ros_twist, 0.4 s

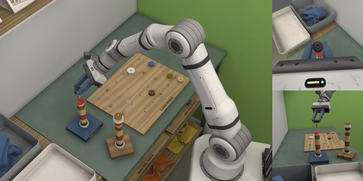R 657 -159 1070, 63 43 -64, 57 -82 1, 30. Base. Camera 242 740 2175, 13 -64 -76, -98 -20 0

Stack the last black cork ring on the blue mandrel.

twist: {linear: {x: -0.003, y: 0.002, z: -0.013}, angular: {x: 0.00, y: 0.00, z: 0.00}}
gripper: {position: 0.001}
cmd_vel: {linear: {x: 0.000, y: 0.000}, angular: {z: 0.000}}
